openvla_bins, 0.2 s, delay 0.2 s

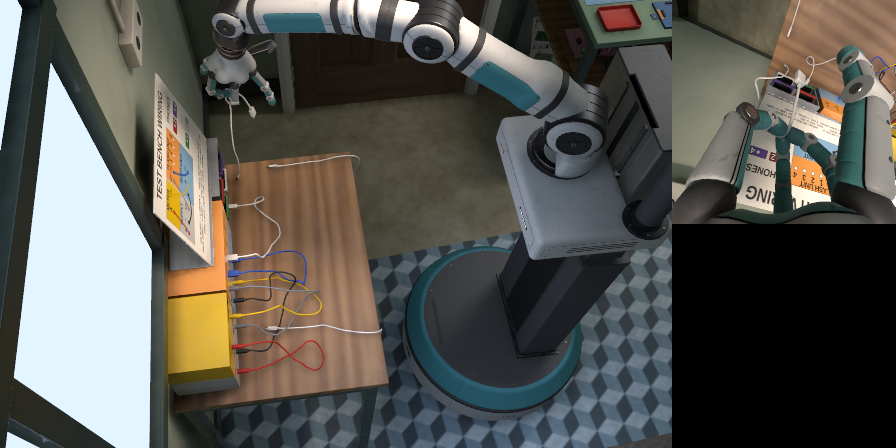R -244 -304 1543, -14 46 88, -40 78 -47, 0, tips 0 -7 133, 90 -29 145, 4 7 134, -7 7 134, -89 -29 145. Base. Camera 2360, 0 -50 -87

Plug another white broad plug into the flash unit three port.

140 152 148 128 127 120 0 128 128 128 128 128 128 128 128 128 128 128 128 128 128 128 128 128 128
